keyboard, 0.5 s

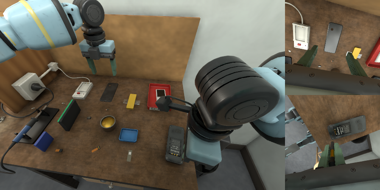R 113 321 119, -1 100 -1, 32 1 95, 12. L -158 294 431, 0 100 -1, 99 -1 -13, 76. Base. Head 8 45. Camera 411, 0 71 71, 100 0 0

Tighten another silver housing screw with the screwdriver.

R> d2 f10 w1 e1 x12
